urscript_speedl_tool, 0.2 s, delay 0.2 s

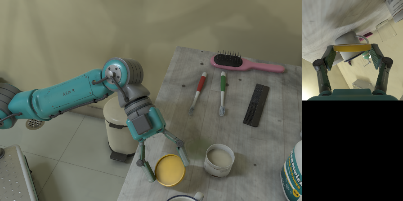R 38 559 339, 43 51 -74, 87 -44 20, 71. Camera 619, 0 72 70, 100 0 0

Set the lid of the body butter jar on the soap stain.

speedl(in_tool([0.010, 0.014, -0.046, -0.12, 0.17, 0.68]), a=5)
rq_move(93)
